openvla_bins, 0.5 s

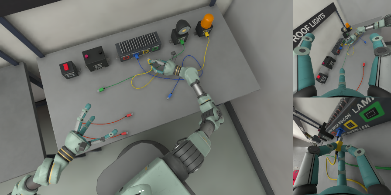R 31 -209 1179, -91 -31 28, 22 23 95, 6, tips 0 -23 146, 5 1 146, -5 1 146. L -191 87 767, 58 -71 40, 80 59 -13, 142, tips 0 82 147, 71 -41 147, -71 -41 147. Base. Camera 1129, 2 -25 -97

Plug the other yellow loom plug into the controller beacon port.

128 127 131 125 127 130 42 128 128 128 128 128 128 128 128 128 128 128 128 128 128 128 255 128 128 128 128 128 128 128 128 128 128 128 128
